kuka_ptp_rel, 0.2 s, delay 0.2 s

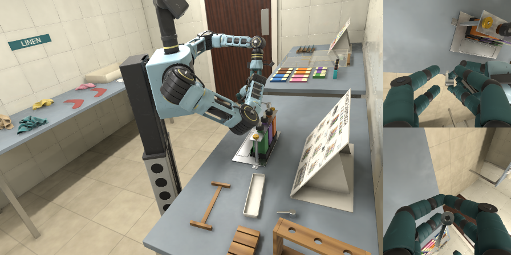R joints 47 -2 -67 81 -108 63 110, 362 238 161, -19 72 -67, -63 43 64, 0, tips 19 -8 126, 19 2 123, -19 16 130, -19 -14 130. L joints 104 65 -109 100 -65 83 -76, 436 267 225, -19 -29 -94, -26 -91 33, 21, tips 19 19 131, 19 -19 131, -19 -19 131, -19 19 131. Torso joints 756. Base. Camera 153 -1004 686, -7 89 -46, 99 -1 -17

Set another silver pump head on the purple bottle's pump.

R: PTP_REL {A1 0.00, A2 0.00, A3 0.02, A4 -0.05, A5 0.04, A6 0.00, A7 -0.05}
R: SET_thumb({thumb_x 0.0, thumb_y -10.9, thumb_z 7.5})
R: SET_index({index_x 0.0, index_y 14.3, index_z 12.4})
R: SET_middle({middle_x 0.0, middle_y 12.2, middle_z 14.3})
R: SET_ring({ring_x 0.0, ring_y -11.6, ring_z 14.8})
L: PTP_REL {A1 -1.97, A2 -1.78, A3 -0.54, A4 -0.92, A5 -0.32, A6 -1.42, A7 -0.50}
L: GRIP(21.6)
